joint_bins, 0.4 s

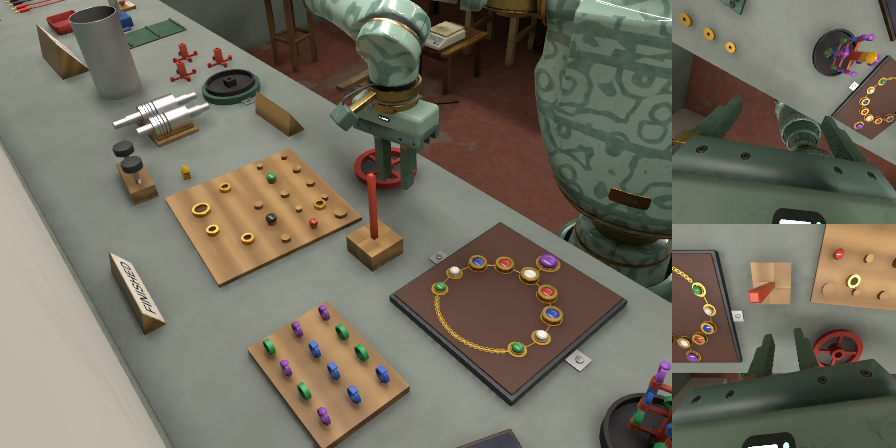R joints 110 70 -98 131 128 -107 100, 383 -286 962, 1 1 -100, -9 -100 -1, 28. L joints 121 51 -89 108 153 -127 104, 457 242 1087, 0 0 -100, 0 -100 0, 110. Torso joints 274. Base. Camera 944 49 1450, -58 -47 -66, -57 82 -8

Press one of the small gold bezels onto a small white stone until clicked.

115 163 136 96 122 124 34 66 128 128 128 128 128 128 128 255 128 128 128 128
